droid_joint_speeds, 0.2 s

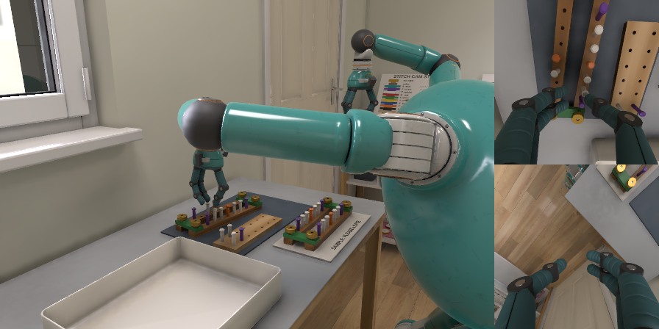R joints 119 112 -59 125 121 -105 0, 349 -348 252, -1 0 -100, 68 74 -1, 29, tips 0 -24 145, 12 23 147, -12 23 147. L joints 116 58 -80 87 -83 87 -127, 576 154 83, 0 1 -100, -100 3 0, 22, tips 0 20 146, 12 -20 146, -12 -19 146. Torso joints 356. Base. Camera -55 900 445, 54 -80 -27, -83 -56 -2

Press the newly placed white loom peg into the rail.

[0.00, 0.00, 0.00, 0.00, 0.00, 0.00, 0.01, 0.77, 0.000, 0.000, 0.000, 0.000, 0.000, 0.000, 0.000, 0.000, 0.000, -0.04, -0.06, -0.01, -0.13, -0.03, -0.04, -0.08, 0.83, 0.000, 0.000, 0.000, 0.000, 0.000, 0.000, 0.000, 0.000, 0.000, 0.000, 0.000, 0.000, 0.00]
